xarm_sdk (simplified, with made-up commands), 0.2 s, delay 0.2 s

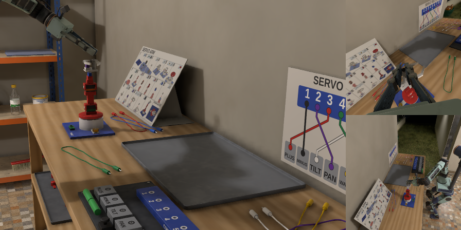R 514 348 338, 69 -44 -57, -53 -85 1, 13. Base. Camera 91 -1402 540, 39 88 -25, 91 -40 1
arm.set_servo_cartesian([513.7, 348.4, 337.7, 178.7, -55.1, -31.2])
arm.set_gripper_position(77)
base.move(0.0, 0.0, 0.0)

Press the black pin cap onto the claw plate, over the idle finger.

arm.set_servo_cartesian([514.4, 348.3, 334.6, 178.7, -55.2, -31.2])
arm.set_gripper_position(0)
base.move(0.0, -0.1, 0.0)
